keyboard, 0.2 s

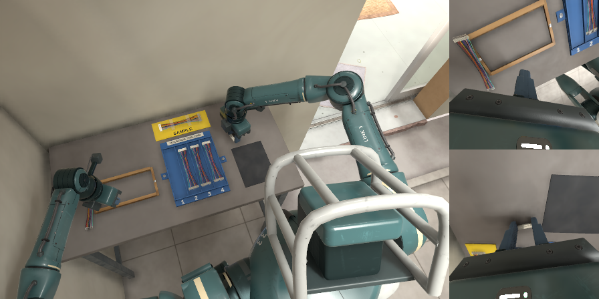R 39 994 574, 0 100 -1, 55 -1 -84, 30. L -315 926 314, 20 97 11, 93 -15 -32, 0. Base. Camera 1812, 1 89 46, 100 -1 0

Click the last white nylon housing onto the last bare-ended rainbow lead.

R> f3 z15
